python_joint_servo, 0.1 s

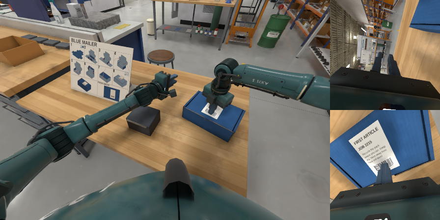R joints 83 33 -94 82 -96 81 -82, 527 -175 89, 1 -2 -100, -75 -66 0, 0. L joints 48 23 -61 85 0 -21 -39, 647 -1 173, 82 -55 -15, -12 9 -99, 18. Torso joints 423. Base. Head 4 47. Camera 106 6 531, 68 5 -73, 7 -100 0
right.servo_j([1.449, 0.581, -1.646, 1.427, -1.668, 1.422, -1.434])
right.gripper.move(0.000)
left.servo_j([0.835, 0.400, -1.057, 1.486, -0.005, -0.370, -0.675])
left.gripper.move(0.018)
torso.move(0.423)
base.move(0.000, 0.000, 0.000)
head.move(0.070, 0.819)

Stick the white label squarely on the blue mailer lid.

right.servo_j([1.430, 0.573, -1.654, 1.406, -1.667, 1.407, -1.448])
left.servo_j([0.839, 0.397, -1.060, 1.477, -0.001, -0.367, -0.676])
torso.move(0.422)
